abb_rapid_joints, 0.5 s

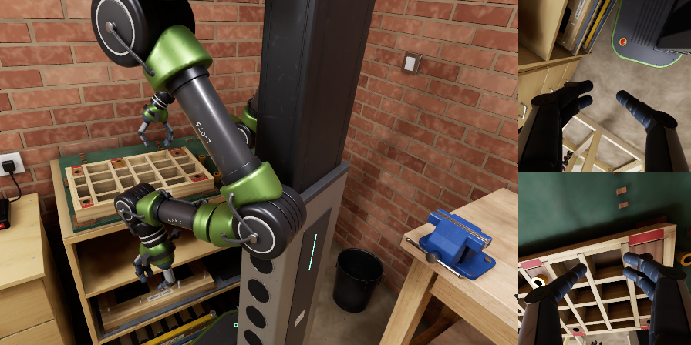R joints -4 14 98 34 -87 129, 575 -122 964, 1 3 -100, -48 -88 -3, 51, tips 0 -34 145, 12 34 147, -12 34 147. L joints 9 -48 128 0 -108 0, 134 229 835, 20 3 -98, -97 -15 -21, 32, tips 0 25 145, 12 -24 146, -12 -24 146. Torso joints 703. Base. Camera -417 563 1513, 51 -70 -49, -78 -62 7
T_ROB_R: MoveAbsJ [-3.9,14.0,98.5,34.2,-87.2,128.8], vmax, fine, tool0;
T_ROB_R: g_MoveTo 50.5;
T_ROB_R: Set_thumb [0.0,-33.9,145.4];
T_ROB_R: Set_index [11.5,33.9,146.6];
T_ROB_R: Set_middle [-11.5,33.5,146.6];
T_ROB_L: MoveAbsJ [8.6,-48.0,127.8,0.0,-108.0,-0.1], vmax, fine, tool0;
T_ROB_L: g_MoveTo 32.3;
T_ROB_L: Set_thumb [0.0,25.2,145.4];
T_ROB_L: Set_index [11.5,-24.2,146.1];
T_ROB_L: Set_middle [-11.5,-24.2,146.1];
Set_torso [702.5];
Set_base [0.0,0.0,0.0];

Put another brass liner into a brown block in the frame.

T_ROB_R: MoveAbsJ [16.5,9.3,104.7,37.0,-93.6,123.3], vmax, fine, tool0;
T_ROB_R: g_MoveTo 50.3;
T_ROB_R: Set_thumb [0.0,-34.2,145.4];
T_ROB_R: Set_index [11.5,33.6,146.5];
T_ROB_R: Set_middle [-11.5,33.1,146.5];
T_ROB_L: MoveAbsJ [8.6,-48.0,127.8,0.0,-107.9,-0.1], vmax, fine, tool0;
T_ROB_L: Set_thumb [0.0,25.2,145.3];
T_ROB_L: Set_index [11.5,-24.5,146.2];
T_ROB_L: Set_middle [-11.5,-24.5,146.2];
Set_base [0.0,0.1,0.0];
